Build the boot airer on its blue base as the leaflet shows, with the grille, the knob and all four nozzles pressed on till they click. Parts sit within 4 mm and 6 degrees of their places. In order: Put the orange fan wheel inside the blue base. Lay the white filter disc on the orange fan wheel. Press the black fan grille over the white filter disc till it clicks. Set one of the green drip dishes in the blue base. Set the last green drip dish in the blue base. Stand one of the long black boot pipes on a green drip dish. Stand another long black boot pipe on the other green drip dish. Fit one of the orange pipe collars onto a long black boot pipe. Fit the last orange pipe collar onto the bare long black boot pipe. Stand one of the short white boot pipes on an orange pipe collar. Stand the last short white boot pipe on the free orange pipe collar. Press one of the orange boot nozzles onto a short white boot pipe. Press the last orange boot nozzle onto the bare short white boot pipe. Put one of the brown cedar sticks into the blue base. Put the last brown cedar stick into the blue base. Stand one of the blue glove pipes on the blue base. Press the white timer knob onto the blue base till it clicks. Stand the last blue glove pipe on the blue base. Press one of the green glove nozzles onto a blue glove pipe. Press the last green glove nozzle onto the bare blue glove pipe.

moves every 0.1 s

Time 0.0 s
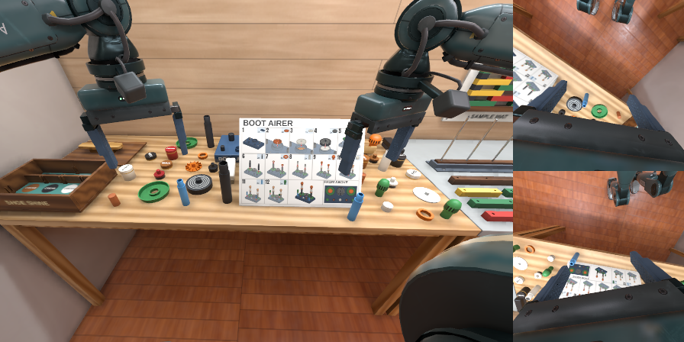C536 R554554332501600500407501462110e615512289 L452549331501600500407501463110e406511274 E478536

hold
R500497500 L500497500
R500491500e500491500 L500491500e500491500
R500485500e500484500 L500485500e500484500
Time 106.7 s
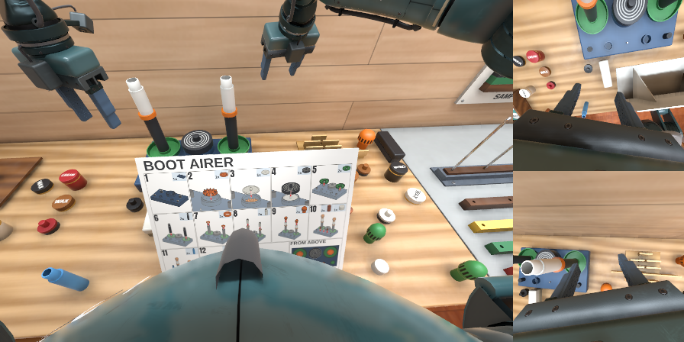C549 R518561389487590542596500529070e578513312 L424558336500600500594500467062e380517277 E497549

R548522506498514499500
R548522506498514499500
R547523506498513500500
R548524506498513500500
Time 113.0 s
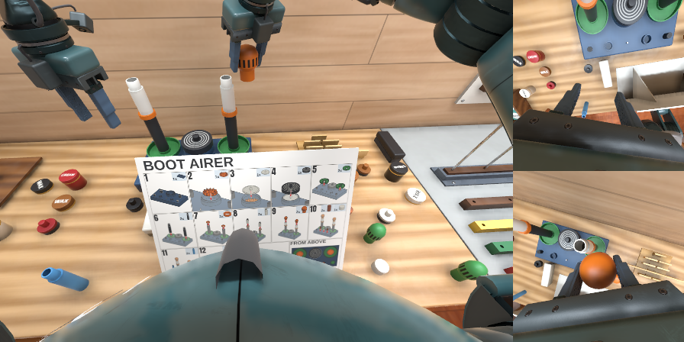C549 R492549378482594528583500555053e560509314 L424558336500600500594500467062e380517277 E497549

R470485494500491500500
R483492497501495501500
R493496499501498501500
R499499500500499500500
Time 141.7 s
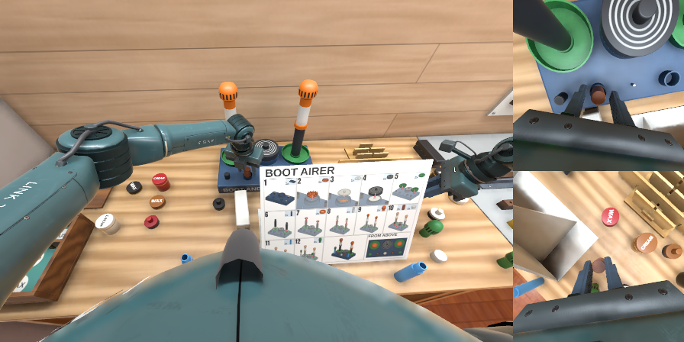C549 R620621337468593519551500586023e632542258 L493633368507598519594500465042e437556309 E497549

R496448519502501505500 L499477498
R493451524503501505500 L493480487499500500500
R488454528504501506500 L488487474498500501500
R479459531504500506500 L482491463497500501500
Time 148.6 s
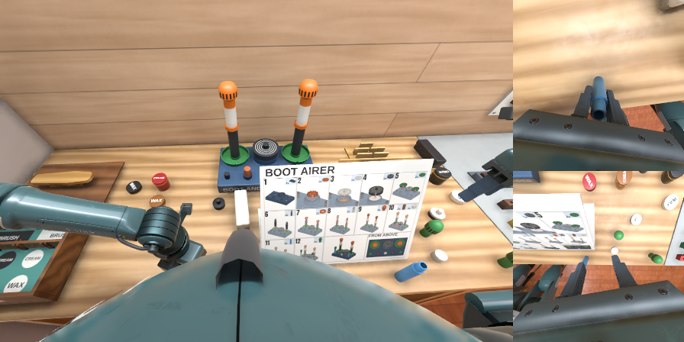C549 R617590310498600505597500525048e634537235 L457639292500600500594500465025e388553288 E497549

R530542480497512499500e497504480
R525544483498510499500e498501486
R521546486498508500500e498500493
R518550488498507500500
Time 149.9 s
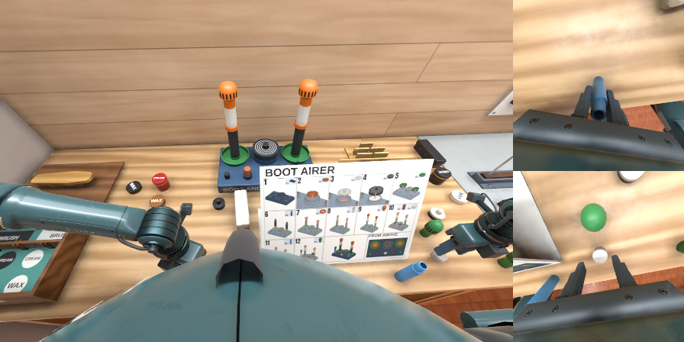C549 R632640299500600500600500505048e634538241 L457639292500600500594500465025e388553288 E497549

R500501500
R501509500
R502518500
R501521500
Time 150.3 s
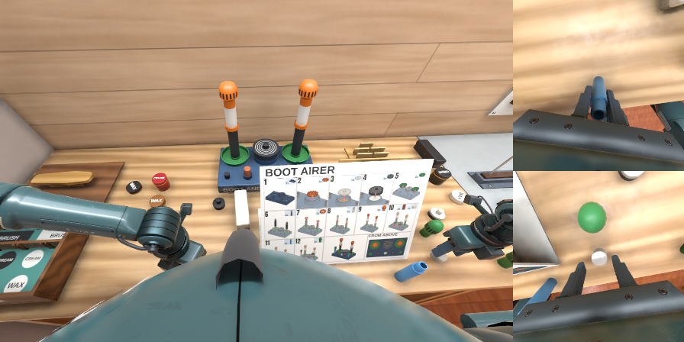C549 R632644299500600500600500505048e634538244 L457639292500600500594500465025e388553288 E497549

R501519500500500500460
R500511500500500500460
R500504500500500500460
R500500500500500500465
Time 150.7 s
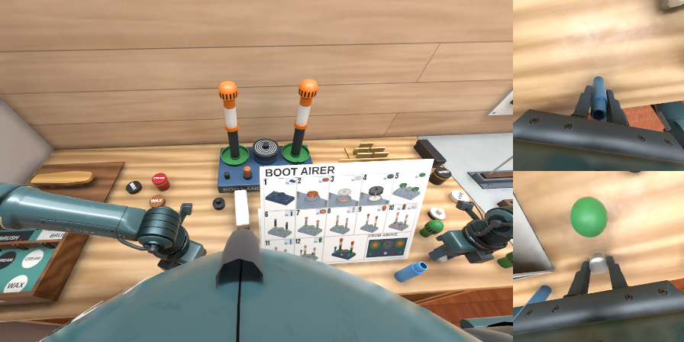C549 R632650299500600500600500505031e634539248 L457639292500600500594500465025e388553288 E497549

hold
hold
R500482500500500500495
R499463500
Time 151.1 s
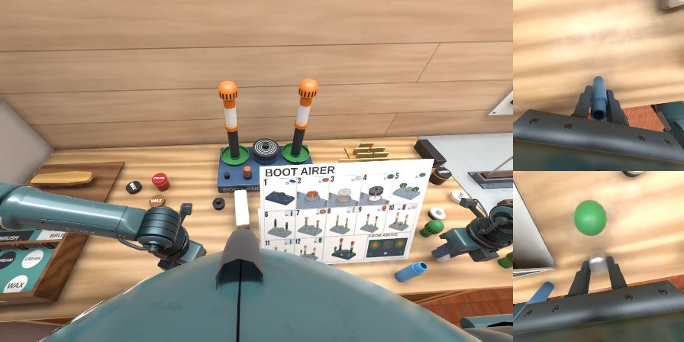C549 R632644299500600500600500505031e634539246 L457639292500600500594500465025e388553287 E497549

R497453501
R495449503500499500500
R492448504
R489449505500498500500
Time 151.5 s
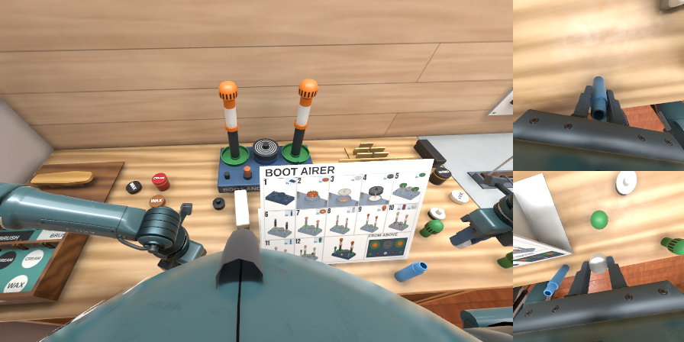C549 R629622300500600500600500506031e634536233 L457639292500600500594500465025e388553288 E497549

R485450507500497500500
R482451510499497500500
R478453512499497501500
R475455513500496501500
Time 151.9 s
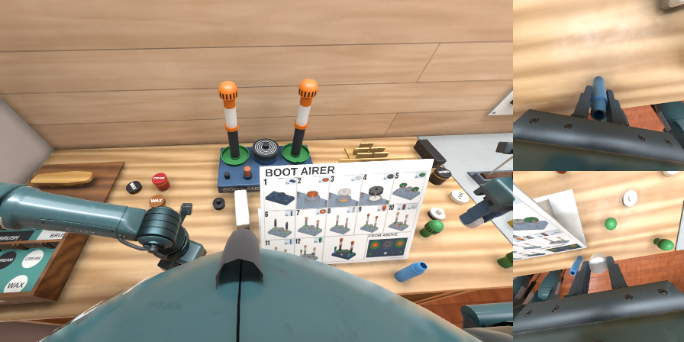C549 R621601305500600500599500510031e633535231 L457639292500600500594500465025e388553288 E497549

R473458514500496500500
R470461516499496500500
R467463518499495500500
R465465519500495500500
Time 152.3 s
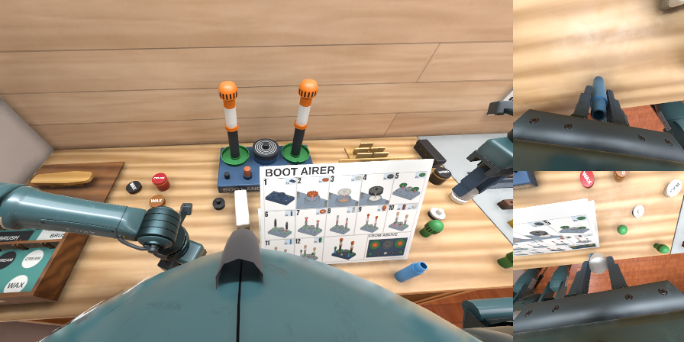C549 R607584313500600500599500517031e634535241 L457639292500600500594500465025e388553288 E497549

R463469520500495500500
R462473521500494500500
R460477523500494500500e491492544
R458479523500494500500e487489545
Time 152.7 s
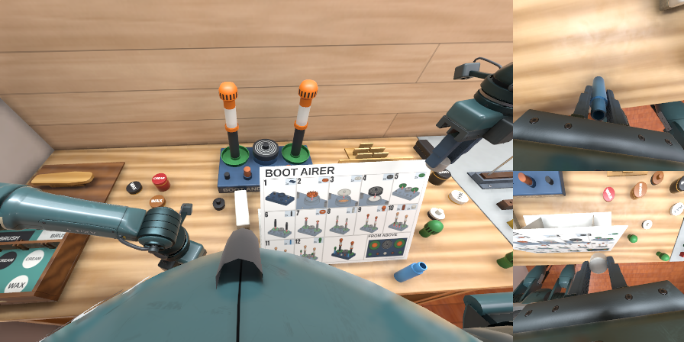C549 R590573323500600500597500526031e632534259 L457639292500600500594500466025e388554288 E497549

R456483524500494500500e484489546
R456486524500494500500e481489544
R455490525500493500500
R454494525500493501500
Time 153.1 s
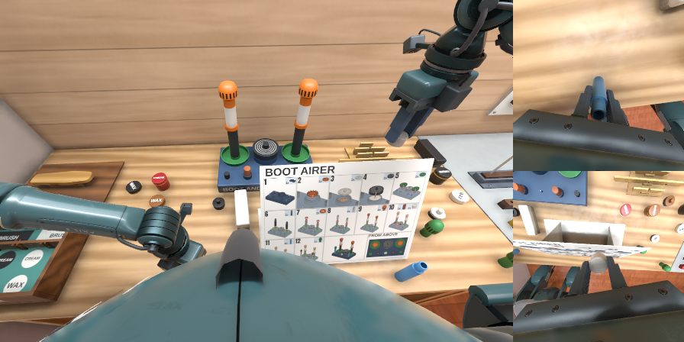C549 R570566334500600500594500535031e623528280 L457639292500600500594500465025e388553288 E497549

R454499525500494501500
R455503525501494500500
R455507526501493500500
R455511525500493500500
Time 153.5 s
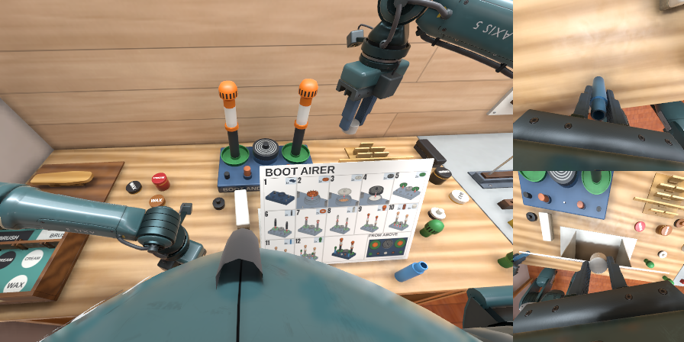C549 R550568345500600499590500544031e609526297 L457639292500600500594500465025e388553288 E497549

R457516524500494500500
R458521524501494501500
R461526523501494501500
R463530521501495500500
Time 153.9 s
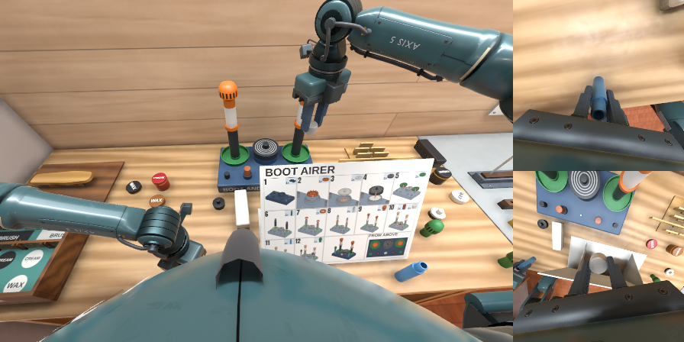C549 R532578355500600499585500552031e593529309 L457639292500600500594500465025e388553288 E497549

R466535519501495500500
R469539518501496501500
R474543516500496501500
R478545514500497500500
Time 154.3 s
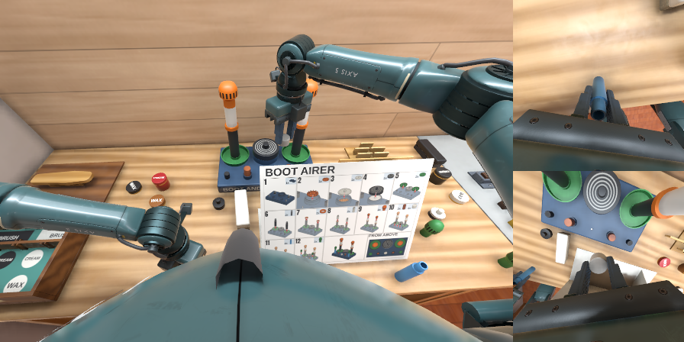C549 R519596363500600499582501558031e579537315 L457639292500600500594500465025e388553288 E497549

R482548511501498500500
R486550509501498500500
R490551507
R493550505501499500500
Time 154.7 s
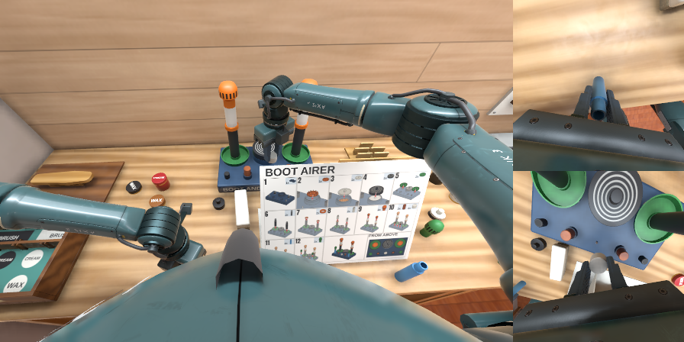C549 R513618366500600499580500560031e568547317 L457639292500600500594500465025e388553288 E497549

R496543503
R499532502
R500518501
R500508500
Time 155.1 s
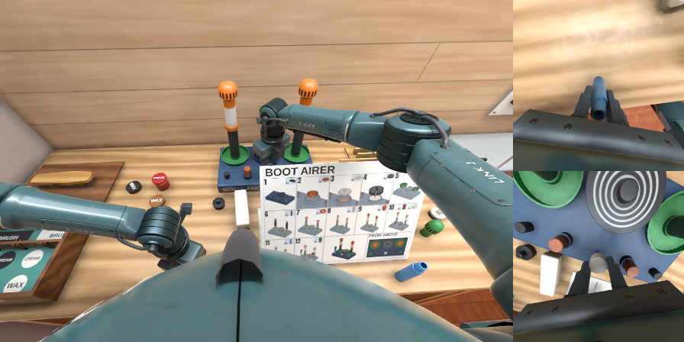C549 R512630367500600500580500560031e564555316 L457639292500600500594500465025e388553288 E497549

hold
hold
hold
R498503502500500500490
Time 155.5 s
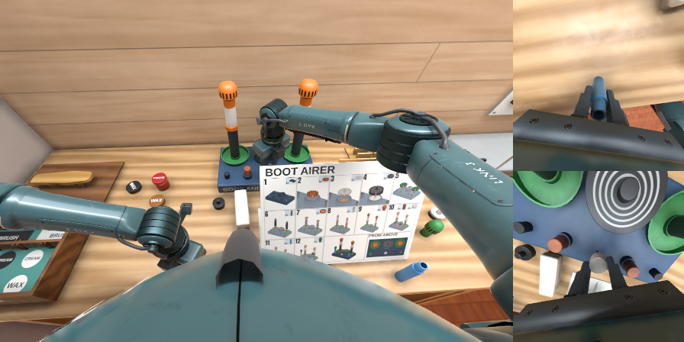C549 R512630367500600500580500560031e564555316 L457639292500600500594500465025e388553288 E497549

R497506503
R497508502
R499507502
R499508501
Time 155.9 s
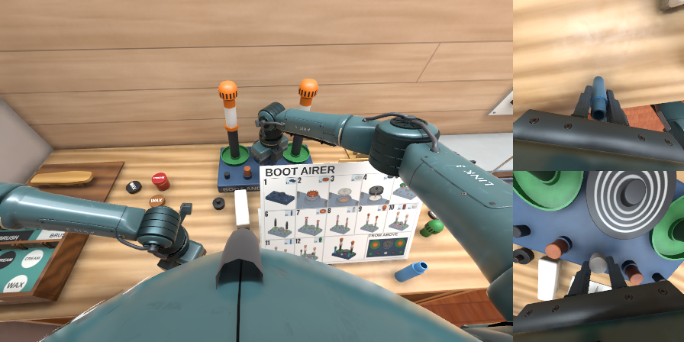C549 R511633368500600500580500560030e561557315 L457639292500600500594500465025e388553288 E497549

R500509501
R500509500
R500508500
hold
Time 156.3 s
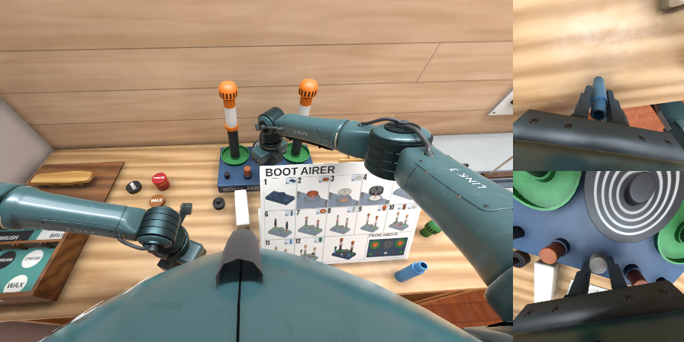C549 R511637368500600500580500560030e559559315 L457639292500600500594500465025e388553288 E497549

hold
R500500500
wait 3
R500505500
R500510500
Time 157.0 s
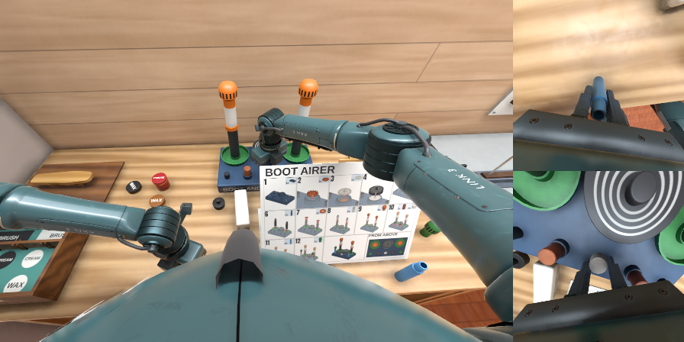C549 R511638368500600500580500560030e559559315 L457639293500600500594500465025e388553288 E497549

R501515500
R501519500
R501520500
R501518500
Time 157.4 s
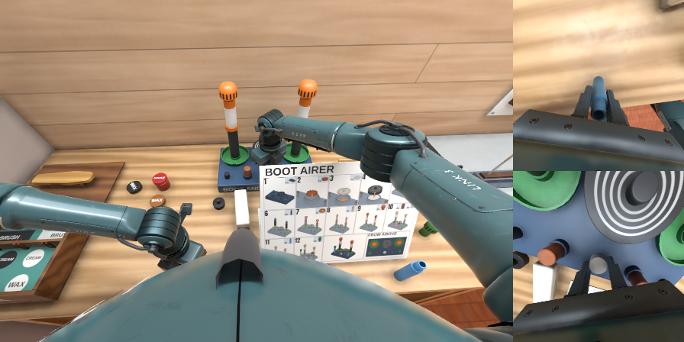C549 R511638369500600501580499560030e558560316 L457639293500600501594500465025e388553289 E497549

R501510500
R501503500
R501501500
hold
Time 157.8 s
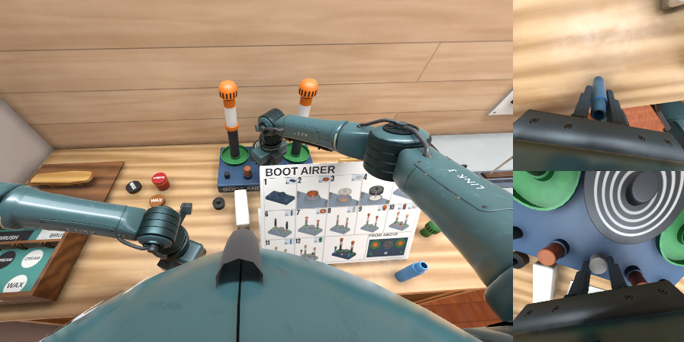C549 R511638368500600500580500560030e559559315 L457638292500600500594500465025e388553288 E497549

R501501500500500500500
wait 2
R501499500
R501497500
hold
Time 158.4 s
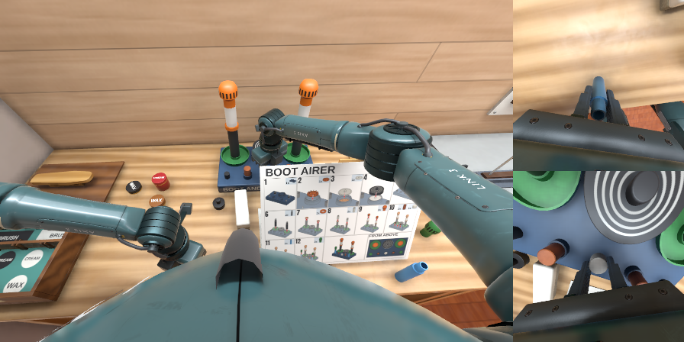C549 R511638367500600500580500560030e560559314 L457639292500600500594500465025e388553287 E497549

hold
R501498500500500500518 L501490502500499500495
L502481507500498500500
R500497500 L505479520500495500500
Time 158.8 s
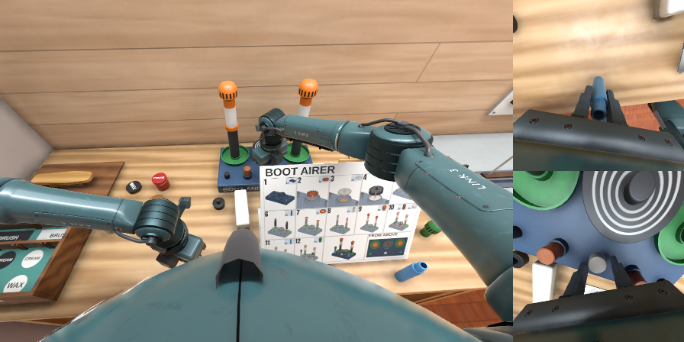C549 R512638368500600500580500560045e560559315 L457633295500600500595500468025e388551288 E497549

R499494500 L509482535500492500500
R500479500500500500495 L512484545500490500500e514489516
R501463499 L513485548500489500500e518489518
R503453497 L513486549500488500500
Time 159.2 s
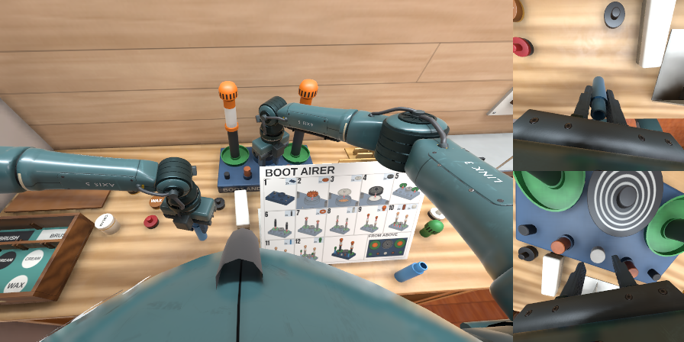C549 R512626367500600501580500560048e563554316 L463626314500600500599500483025e393547294 E497549

R505449494499499500500 L512487549501488500500
R508448492 L512488550501488500500
R511449489 L513488550501488500500
R515450486 L513489550501488500500
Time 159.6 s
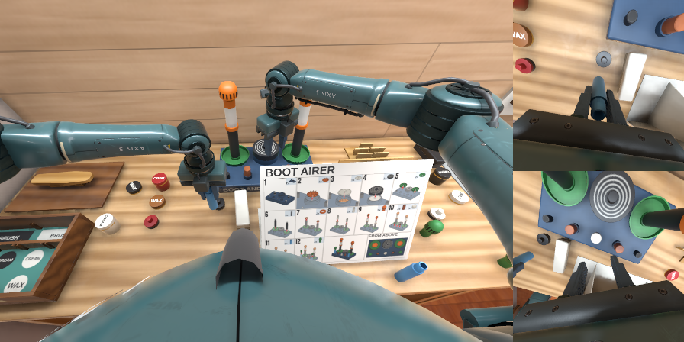C549 R516604364500600501579500561043e573543316 L468621336500600500600500502025e403545301 E497549

R519453483499499500500e527473495 L513489550501488500500
R522457479499498500500 L513490550500488500500
R526461476500498499500 L512492548500489500500
R530466473500498499500 L510496540501491500500
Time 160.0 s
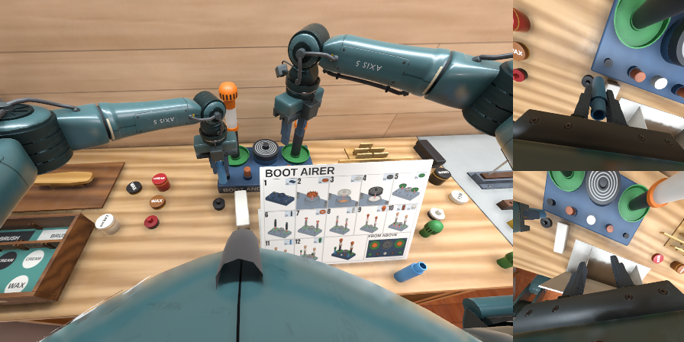C549 R526585354500600501578499563043e586533312 L474618357501600499598500519025e418546308 E497549

R533470470499498500500 L507498531501493501500
R535476467499497500500 L504500518501495501500
R537482466499497500500 L502500507
R538488464499498500500 L500500502
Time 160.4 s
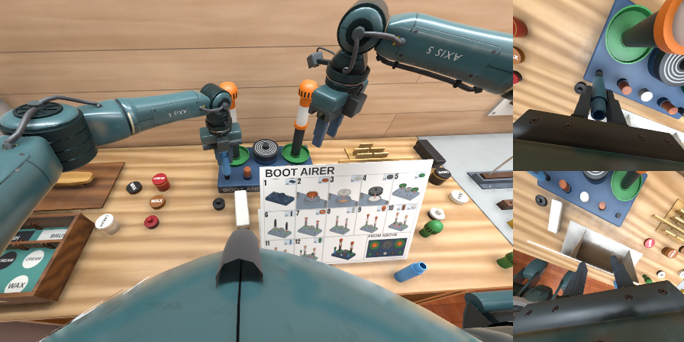C549 R541575340500600501575500566043e603529302 L476617364500600500597500525025e426546310 E497549

R539493463499498500500
R540498464499497500500
R541503464499497500500
R540508464499497500500
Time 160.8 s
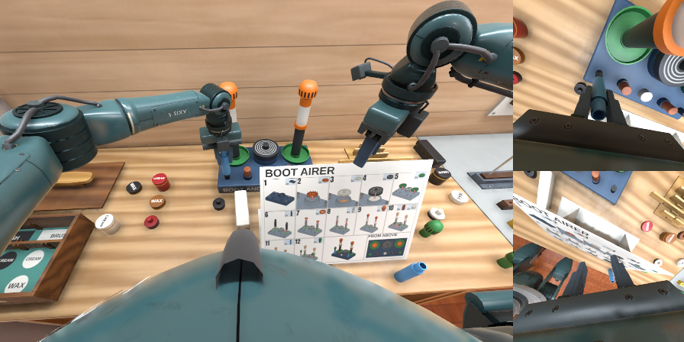C549 R559575324500600501573500569043e620531286 L476617364500600500597500525025e426546310 E497549

R539511464
R538515465499498500500
R537518466500497500500
R536522467500497499500
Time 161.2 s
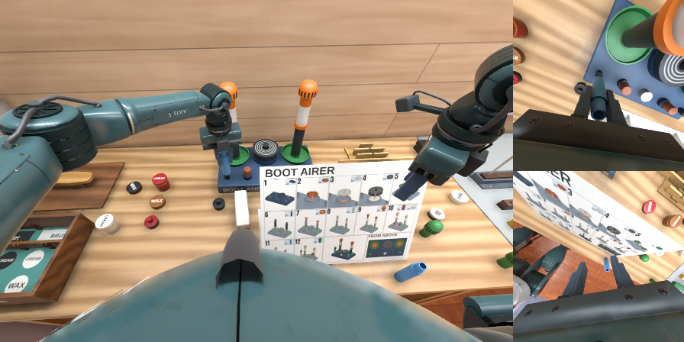C549 R575582308499600501570500572043e631534262 L476617364500600500597500525025e426546310 E497549

R534526468499498499500
R532530470499498500500e506504444
R531533472500498500500e502503446
R528536475500498500500e498501452 Le500501500
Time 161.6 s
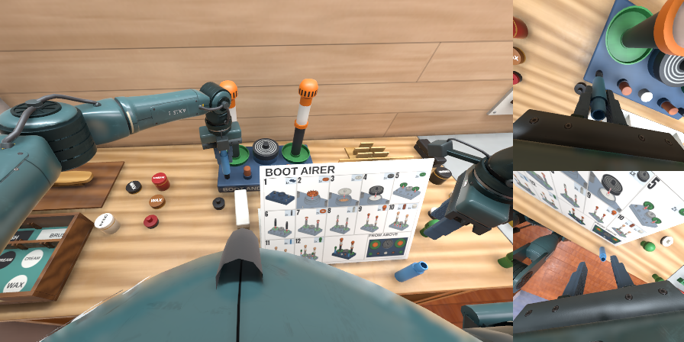C549 R590594295500600500568500574043e634535237 L476616364500600500597500525025e426546310 E497549

R525540478e497498462
R521545482500499500500e497497475
R516547485
R510542491
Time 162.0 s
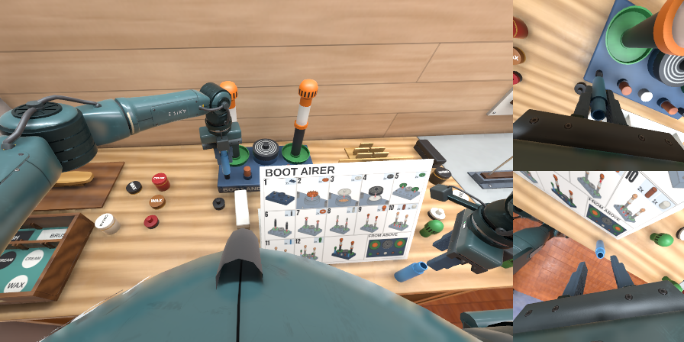C549 R598615287500600500566500575043e633534225 L476617364500600500597500525025e426546310 E497549

R505533496
R502519499
hold
hold
hold
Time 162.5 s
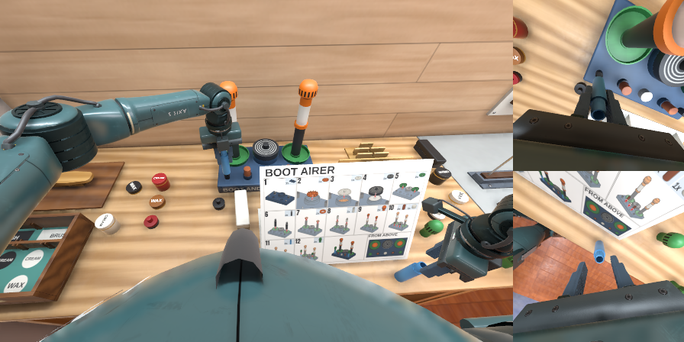C549 R599621286500600500566500575043e633534228 L476617364500600500597500525025e426546310 E497549

R500511500 L499502503500500500507
R501523500 L499505506
R501529500 L499507505
R500530500 L499507503
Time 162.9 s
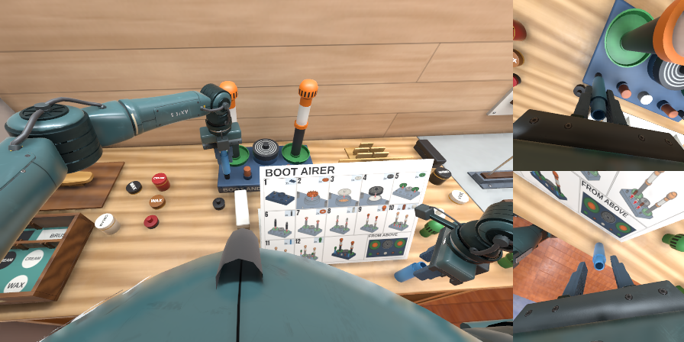C549 R599630286500600500566500575043e634535233 L475619366500600500597500525025e428547310 E497549

R500527500 L500508501
R500521500500500500479 L500509500
R500512500 L500511500
R500505500 L500512500
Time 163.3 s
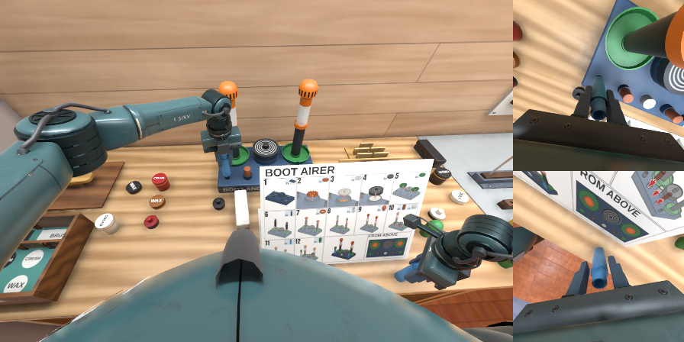C549 R599639286500600500566500575031e634536240 L475623366500600500597500525025e429550310 E497549

L500512500
L500511500
L500507500
hold
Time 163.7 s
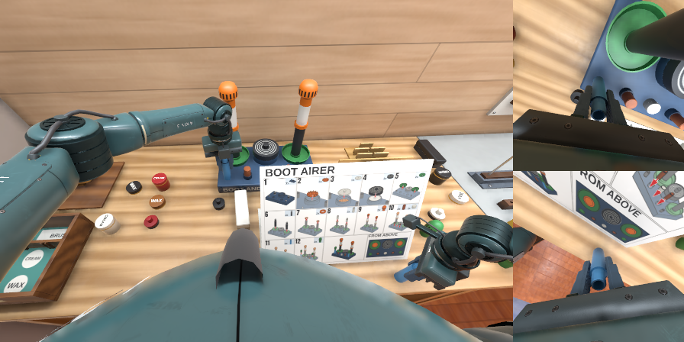C549 R599639286500600500566500575025e634537240 L475627366500600500597500525025e430552310 E497549

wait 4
R501501500
hold
hold
R500483500500500500505 L501500500500500500517
R500464500e500494472 L501499500
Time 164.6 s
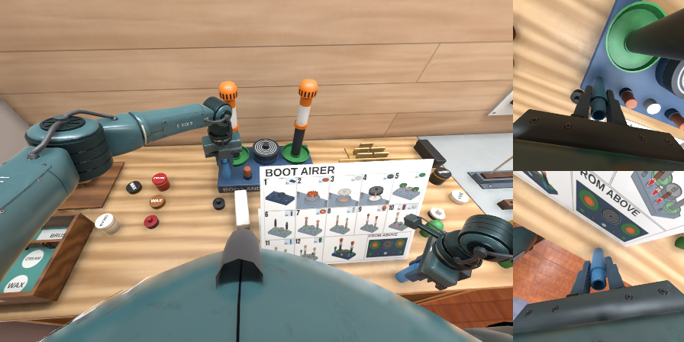C549 R599636286500600500566500575025e634536238 L475627366500600500597500525026e430552309 E497549

R498452503e497496469 L500497500
R497448506500501500500 L500492500
R496447509500502500500 L500478500
R495448512500503500500 L499466500
